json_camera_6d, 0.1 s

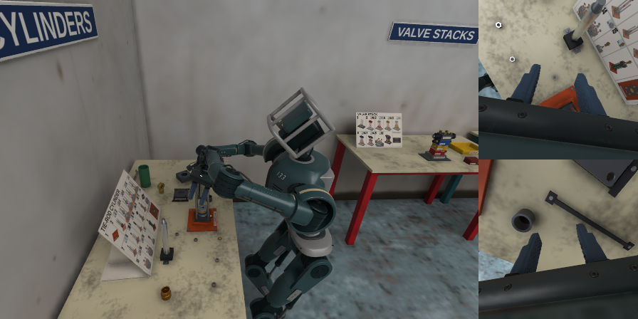R -209 140 1557, -5 87 48, -76 -35 55, 52. L -184 172 1154, -32 95 5, -83 -30 48, 51. Base. Camera 967, 5 -87 -48
{"right": {"position": [-0.209, 0.140, 1.557], "rotation": [-0.645, 0.340, -0.684, -0.762, -0.348, 0.546], "gripper": 0.052}, "left": {"position": [-0.184, 0.172, 1.154], "rotation": [-0.464, -0.111, -0.879, -0.828, -0.299, 0.475], "gripper": 0.051}, "base": [0.000, 0.000, 0.000]}

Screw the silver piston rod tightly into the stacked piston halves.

{"right": {"position": [-0.209, 0.140, 1.557], "rotation": [-0.645, 0.340, -0.684, -0.762, -0.348, 0.546], "gripper": 0.052}, "left": {"position": [-0.203, 0.165, 1.132], "rotation": [-0.226, 0.052, -0.973, -0.962, -0.167, 0.214], "gripper": 0.051}, "base": [0.000, 0.000, 0.000]}
